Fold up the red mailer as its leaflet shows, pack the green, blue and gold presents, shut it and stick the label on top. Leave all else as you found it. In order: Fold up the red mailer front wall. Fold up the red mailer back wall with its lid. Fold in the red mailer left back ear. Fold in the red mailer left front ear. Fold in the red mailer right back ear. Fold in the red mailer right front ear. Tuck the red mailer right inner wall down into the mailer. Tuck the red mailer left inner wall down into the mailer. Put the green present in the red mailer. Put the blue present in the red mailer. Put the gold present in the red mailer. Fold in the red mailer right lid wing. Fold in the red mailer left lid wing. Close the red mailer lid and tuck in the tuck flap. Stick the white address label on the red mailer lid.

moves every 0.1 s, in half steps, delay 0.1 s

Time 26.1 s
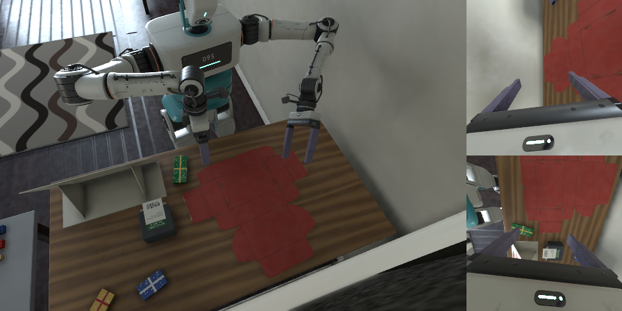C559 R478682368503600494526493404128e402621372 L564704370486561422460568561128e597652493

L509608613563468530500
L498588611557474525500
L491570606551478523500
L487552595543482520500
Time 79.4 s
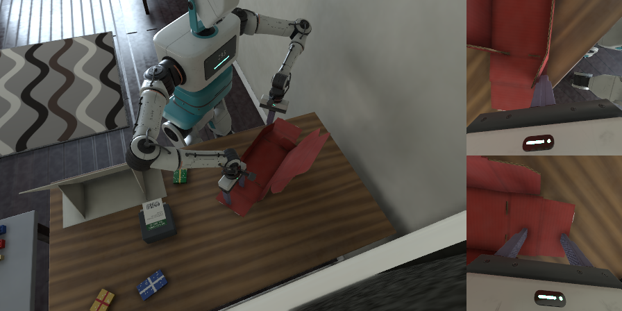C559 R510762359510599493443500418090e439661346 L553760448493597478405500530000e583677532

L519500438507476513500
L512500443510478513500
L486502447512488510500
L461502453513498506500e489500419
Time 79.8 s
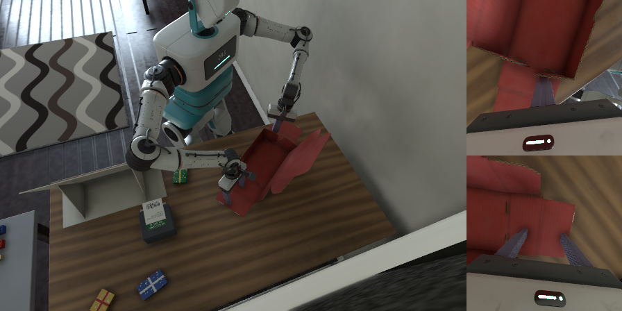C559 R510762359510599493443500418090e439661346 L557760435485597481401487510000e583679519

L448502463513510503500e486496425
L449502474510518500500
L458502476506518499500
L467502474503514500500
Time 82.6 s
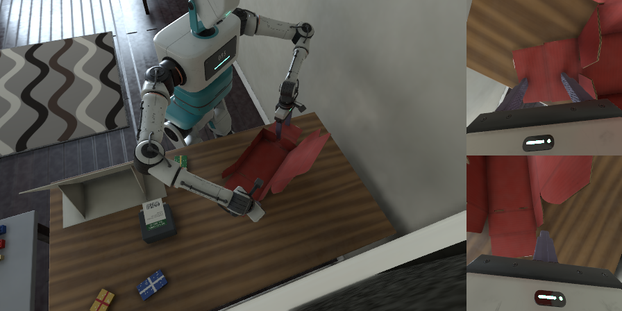C559 R534746341533588533570500429000e442665346 L571762448511599492445500417089e584675523

R535504492499464489500
R514502496498488496500
hold
hold
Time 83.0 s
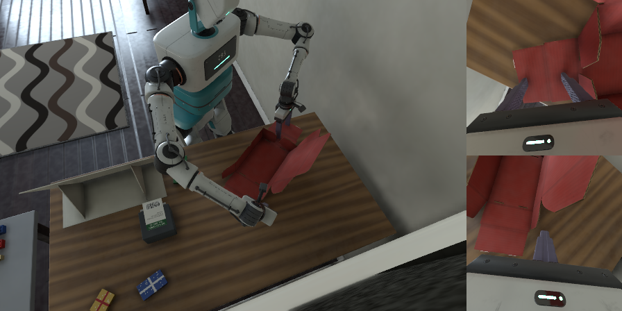C559 R540747340531586541584495446000e456669348 L571762448511599492445500417089e584675523

hold
hold
R500500497
R498500499
hold
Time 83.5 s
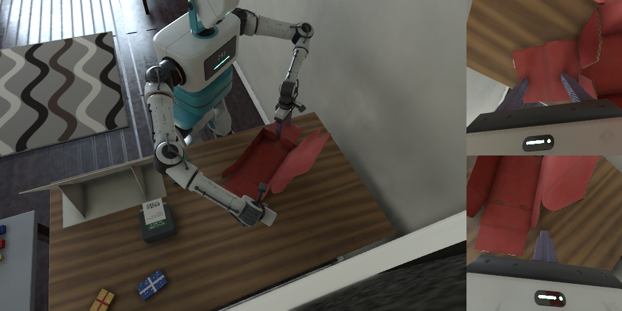C559 R539747340531586541584495446000e456669348 L571762448511599492445500417089e584675523

hold
hold
R514516514503500503500
R527530527505500507500
R532536534505498507500
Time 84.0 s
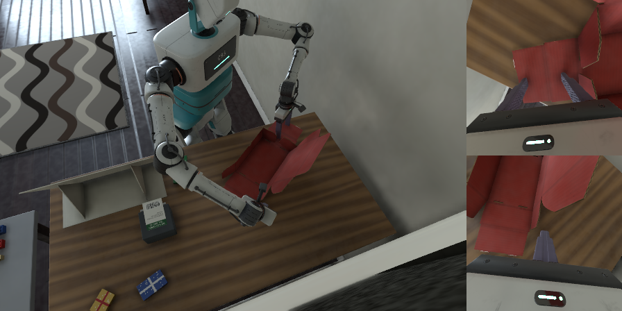C559 R540748341531586541584496446000e456670348 L571762448511599492445500417089e584675523

R530536532505500507500
R524542527505500507500
R514544521503500505500
R481526518501502498500e466502491
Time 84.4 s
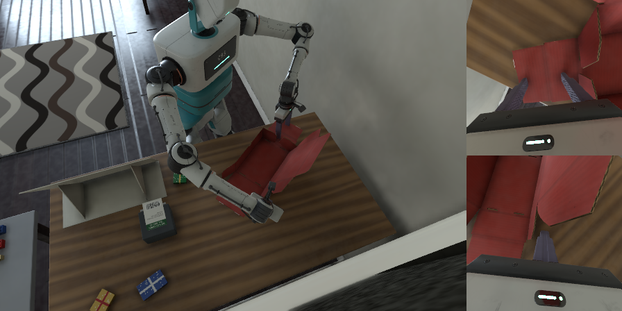C559 R546756348526586545584503446000e466675352 L571762448511599492445500417089e584675523

R448504520499506492500e407480469
R434492521499508486500e381476468
R442490533498510483500
R462484547495514478500
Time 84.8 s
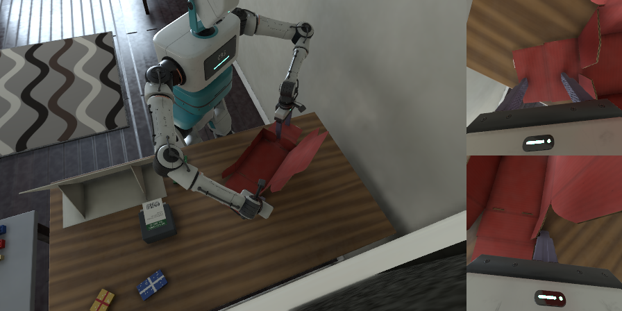C559 R537759352532584544582498443000e451673348 L571762448511599492445500417089e584675523

R483484559486516479500
R501488565477516487500
R509492569475512493500
R506496566476508498500e511462496
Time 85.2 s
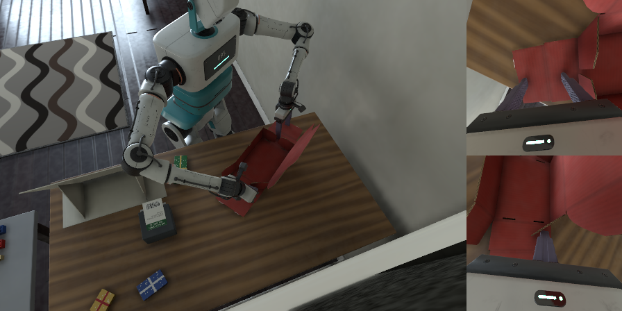C559 R532756363548583529574480435000e432669346 L571762448511599492445500417089e584675523

R506502556475506503500
R526508541469506503500
R545512526466508504500
R552512512471506505500
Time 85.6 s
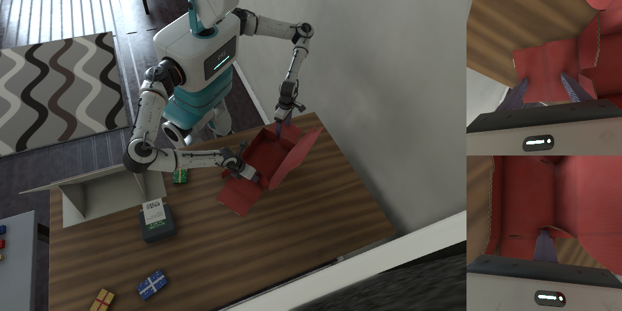C559 R534756376550586509570466437000e438664346 L571762448511599492445500417089e584675523

R550512499475504505500
R540512491481502505500
R529510493489500504500
R515506494496500502500
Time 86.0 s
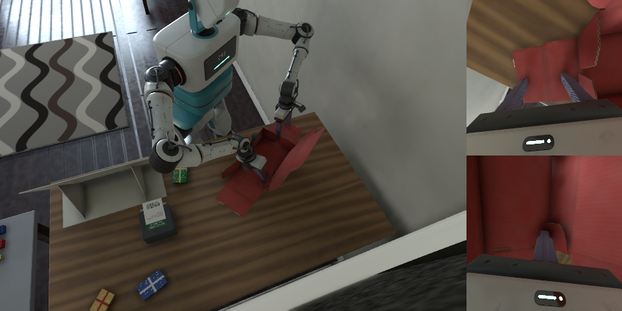C559 R544758377547588490569456443000e456666348 L571762448511599492445500417089e584675523

hold
hold
R462502521503502505500
R425500539510504510500e465490492
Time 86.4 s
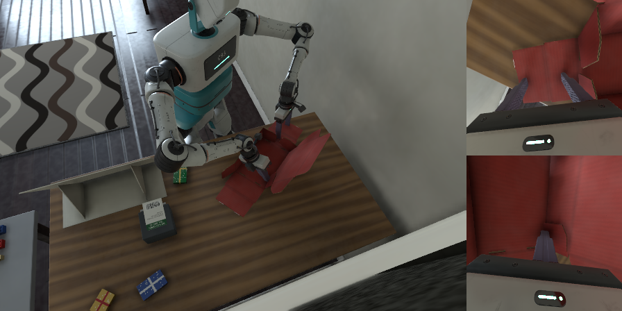C559 R546759377546588488570455444000e458666349 L571762448511599492445500417089e584675523

R410498532514504514500 Le500498497
R413500509517504517500
R423502468519506518500
R432502437519506518500
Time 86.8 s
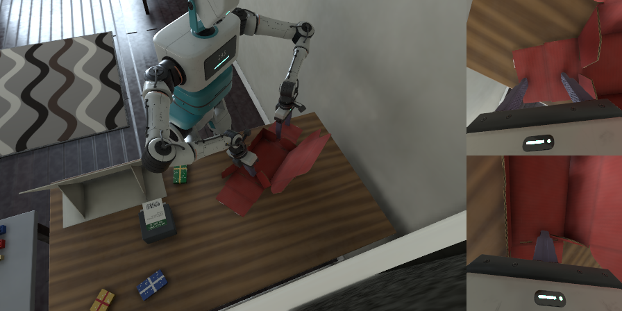C559 R528758382538593495572468438000e448663346 L571762448511599492445500417089e584674523

R427500441519506518500 L500512500500500500500
R416500460519506518500
R417502479516504515500
R422502491513504513500
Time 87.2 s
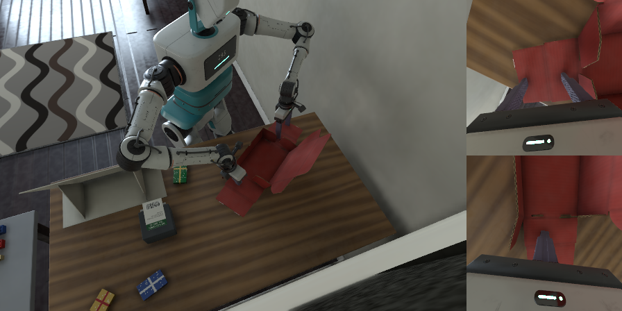C559 R511758370525597507572486431000e430661346 L571762448511599492445500417089e584674523

R430502497508502509500e435514514
R436500502
R440502513
R449500528
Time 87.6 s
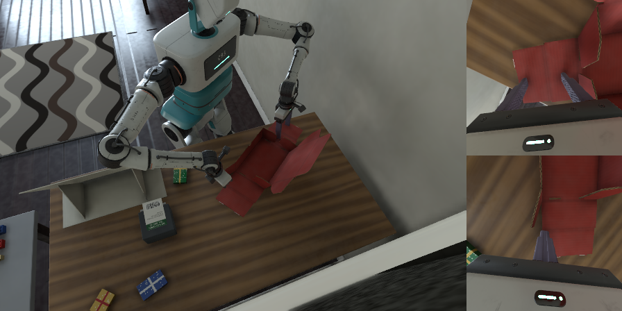C559 R495758369519597513571495430000e414663350 L571762448511599492445500417089e584675523

R465502544
R484504551
R511508550
R537508543
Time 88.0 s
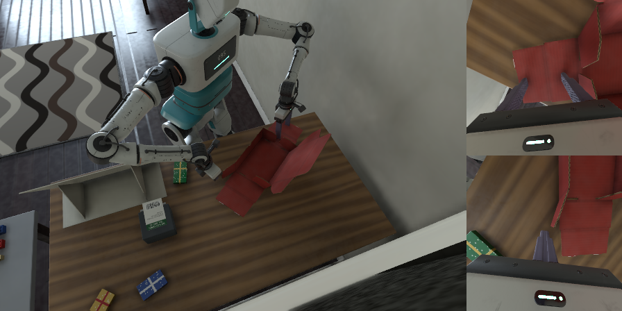C559 R487758378519597512571495430000e407665352 L571762448511599492445500417089e584675523

R551508536
R551508523
R536506478
R522504438502502501500e503490497
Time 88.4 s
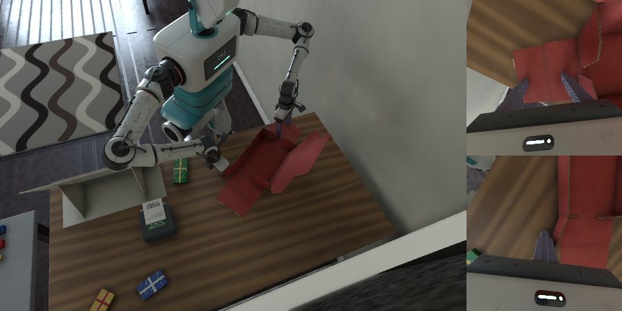C559 R496760386519597512571495430000e421665348 L571762448511599492445500417089e584675523

R534500442506514502500e518488494
R556498466512524504500
R567498487514528509500
R568498498512528510500
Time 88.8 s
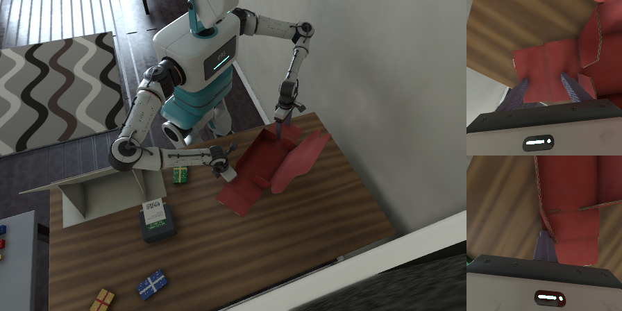C559 R504760376518597515564500423000e427663347 L571762448511599492445500417089e584675523

R564498503511526512500
R559498507508522512500
R546500529504512514500
R533502552500502516500e579496507
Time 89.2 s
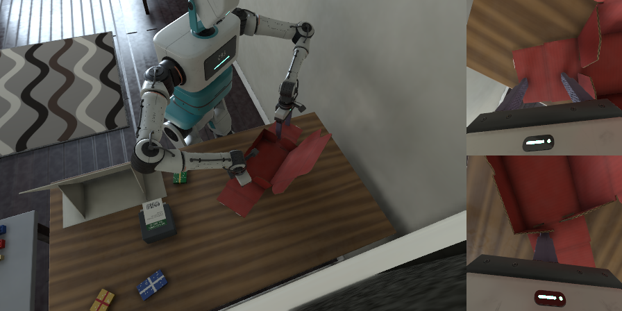C559 R518760377512597521548513413000e443664346 L571762448511599492445500416089e584675522

R515504561499490514500e568494508
R505504558497482510500e555496511
R507502549498482506500e547498512
R511502540500484503500
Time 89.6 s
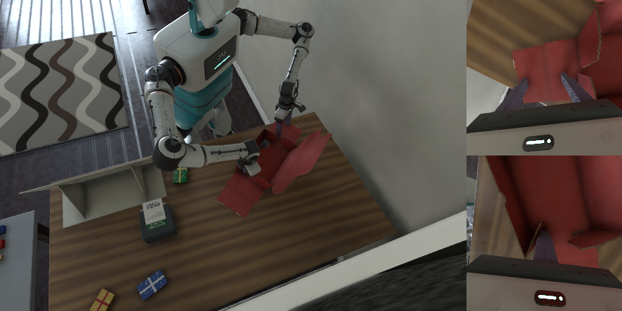C559 R522760389501598520551517415000e459663349 L571762448511599492445500416089e584674522

R509502533500488503500
R503502528500490503500
R500502516
R501502506
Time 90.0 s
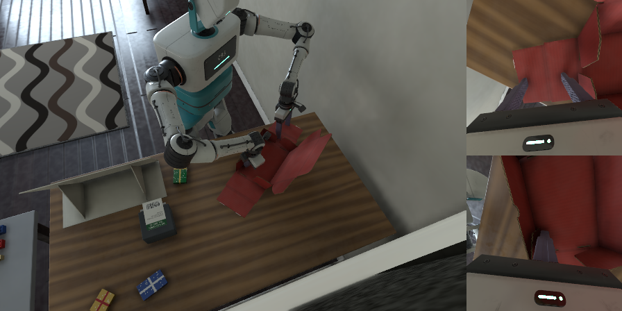C559 R523760396496598519558517421000e466663351 L571762448511599492445500416089e584674522

hold
R500500500500498500500
hold
R500502500
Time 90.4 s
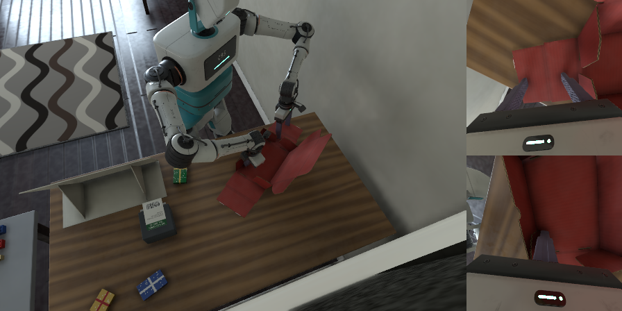C559 R523760397496598519559517421000e466663351 L571762448511599492445500416089e584674522

R503500500
R531494487
R567484472 L499510502500502500460
R567500474 L475484505500510500460
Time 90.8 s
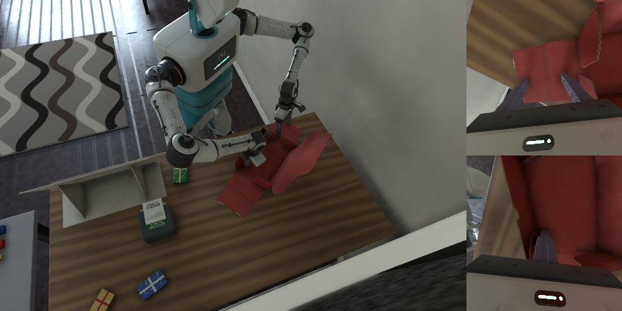C559 R526760396496598519560517422000e467663352 L571762448512599492445500416089e584675522

R546524488e537516517 L446452510500522500460
R523524498e524510512 L424434508500534500460
L411444508502544501460
L402464503502548501460
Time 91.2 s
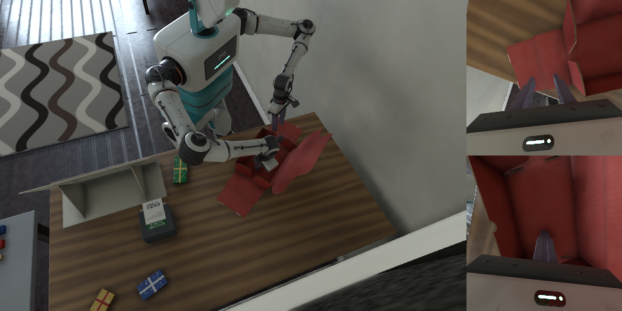C559 R536762393495598519560518422000e475666355 L561753449510599491433500425049e584671522

R501504498 L399478495502548501460
L407488471502544501471e489498422
L423494446502538501500e481496405
L460498435502522501500
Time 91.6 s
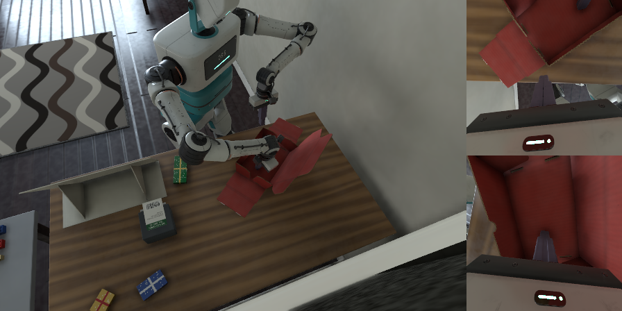C559 R536762393496598519560518422000e475666355 L540747447506599489411500454000e584669511

R501502498 L500498436
R495470496 L514468460499498502500
R491430492500502500500 L513432487497494500500
R485406490497520500500e469442488 L537440489497480497500
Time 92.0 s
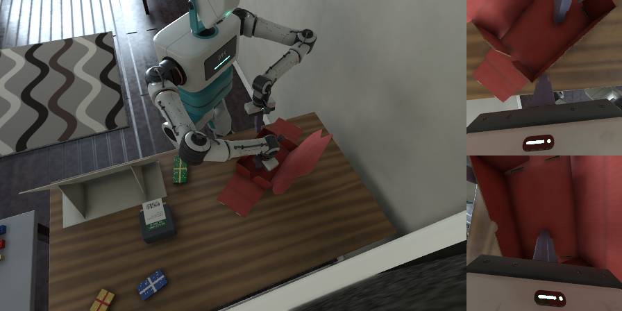C559 R536760393496598519560518422000e474664355 L537745434505599489408500462000e581667499

R482406488490544502500 L571474473495464496532
R473426470488556506500 L593494462495456496500
R461448450489556504500 L597498460494454495500e504496508
R449470433489556504500 L594498457494454495500e498492496
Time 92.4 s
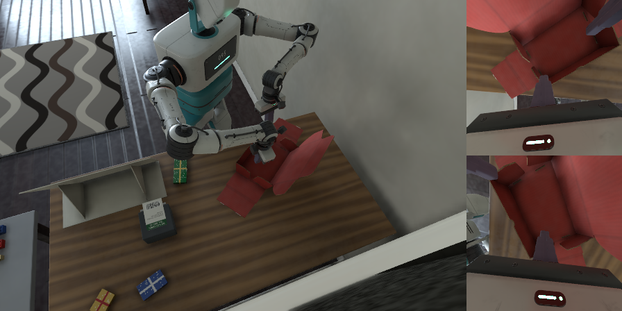C559 R532740389499599514536513407000e466652352 L550736430510599488419501442000e582663502

R445486425486558504500 L589498456495458493500
R443496421488558506500 L560500471497472495500
R445498422488556506500 L523502488
R462498449492536504500 L503500497498498499500
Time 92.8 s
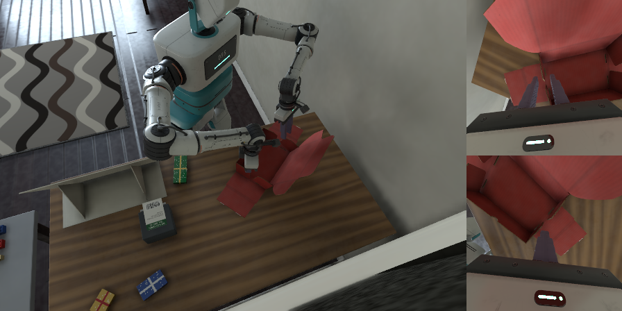C559 R521736372501600504493504400000e451648348 L568736422517598489439501421032e581663500

R487500481496514502500 L499500502
hold
hold
hold
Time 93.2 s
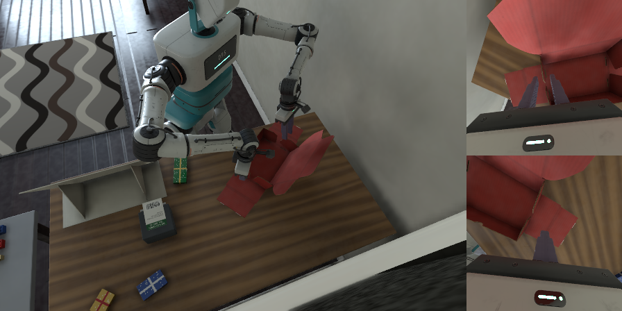C559 R516736366500600500476500403000e446648348 L569736422517598488440501420032e581663500

hold
R499500502
L498498499
L497498500
hold
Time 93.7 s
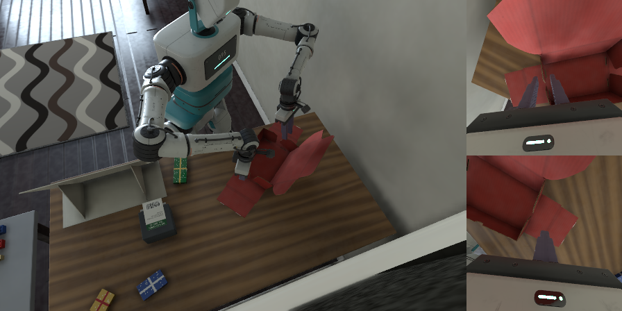C559 R516736366500600500476500403000e446648348 L568736422517598488440501420032e581663500

hold
R499504476499506502500 L514528496503500505500
R497510453496510502500 L522554492507502511468
R497514443496512502500e497502500 L519564492
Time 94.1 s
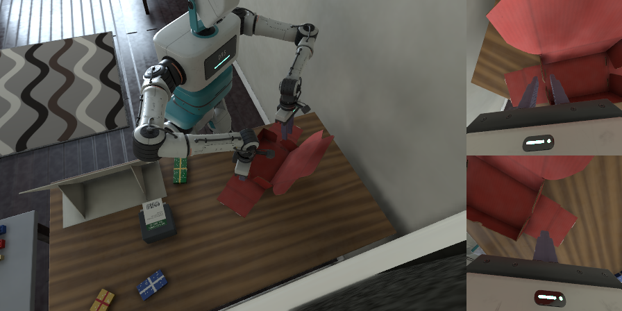C559 R516736364500600499474499403000e446649348 L569738421516598489440501420032e581664500

R497514443496512502500e502500501 L511556493502500501500
R498512445494512501500 L505534497
R498512445493514502500
R498514445495514503500 L500510503
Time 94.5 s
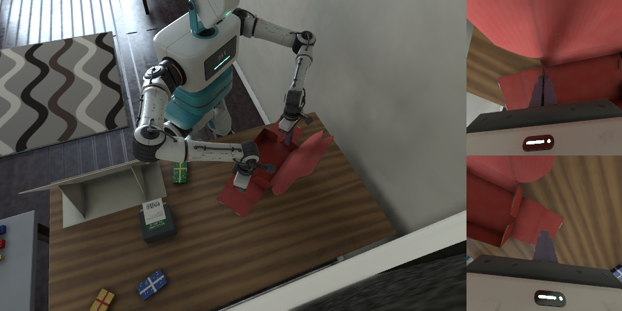C559 R516739352498600496466496406000e446649347 L572748420512599491440500420002e581670498

R498516445495512503500 L500510503501502498500
R498520445494512501500 L497516507496502486500
R500526449494512501500 L491520511487500474500e504498511
R500534459495514503500 L486524514484500472500e502500507
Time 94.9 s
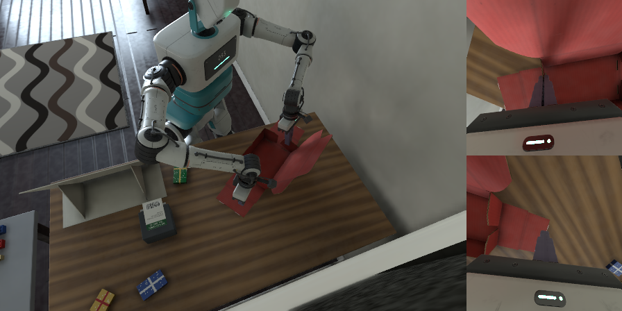C559 R515742340496600493456492410000e447652347 L572748420517598487440500420002e581670500

R502544468495514503500 L486524514486502473500
R505550475494512501500 L487524513487502474500
R504550483494512501500e522516502 L487524513489500476500
R502532491 L490518510496500486500
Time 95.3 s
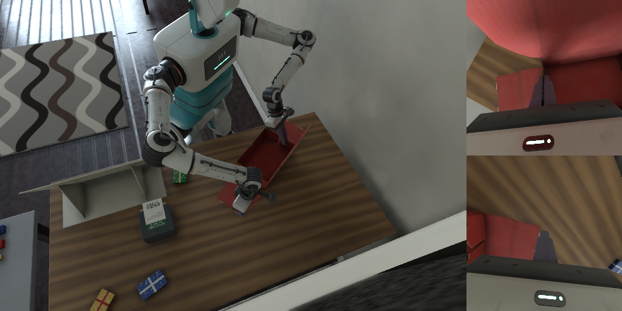C559 R516751332493599490448488416000e452656347 L569751422539587471440501420002e581672502

hold
hold
hold
R494518501500504500500
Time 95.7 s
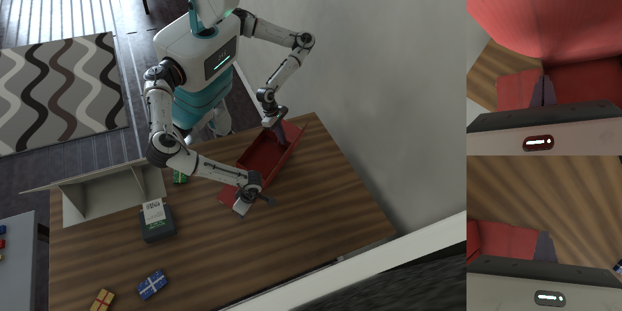C559 R516755331492599489445486417000e454657348 L569752422544584468441501420002e581673502

R489536504500506500500
R489538504
R499526502500502500500
R503514503
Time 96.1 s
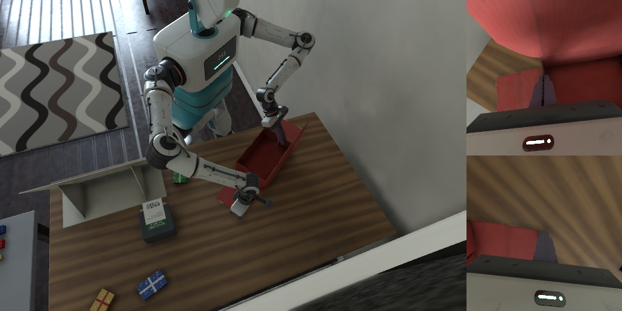C559 R514761332492599489443486419000e454660348 L569752422544584468441501419002e581673502

R507504508
R508502509
R508502512
R508494512507500495500
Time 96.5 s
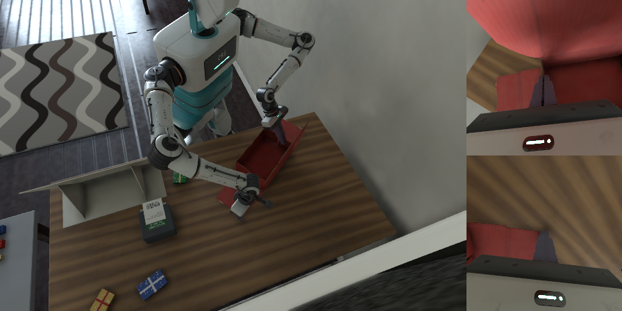C559 R515763332492599488442485420000e455660348 L569752422544584468441501419002e581673502

R508484512512498489500
R510474510518498481500
R510468513526500475500
R513464516531500468500e434500496
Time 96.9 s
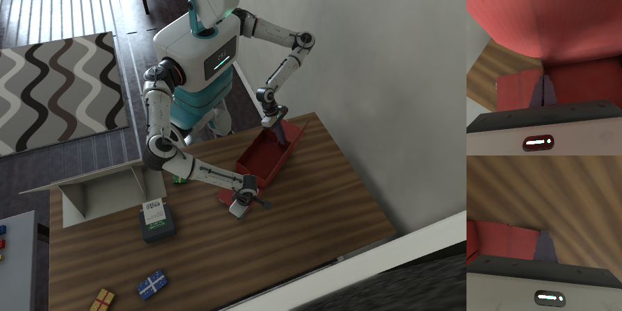C559 R515760332498600494442494419000e449660347 L569752422544584469441501419002e581673502

R513462519532500464500
R515460520533502460500
R516460521533504460500
R520454526529506461500
